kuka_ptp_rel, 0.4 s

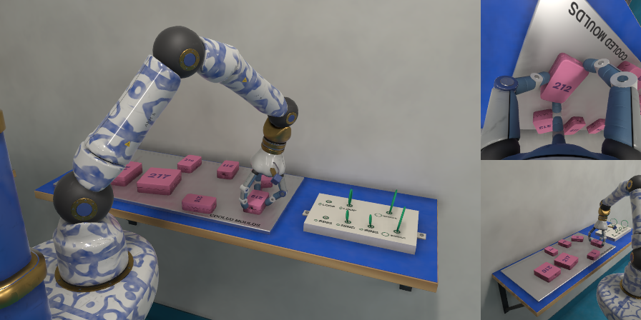R joints 49 32 17 98 2 60 -127, 442 -227 26, -1 23 -97, -3 97 23, 68, tips 0 -27 142, 47 18 146, -46 17 146. Torso joints 424. Base. Camera -530 -577 584, 85 35 -40, 38 -92 0

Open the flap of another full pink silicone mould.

PTP_REL {A1 1.24, A2 0.78, A3 0.48, A4 -2.06, A5 1.28, A6 3.03, A7 -1.35}
GRIP(53.5)
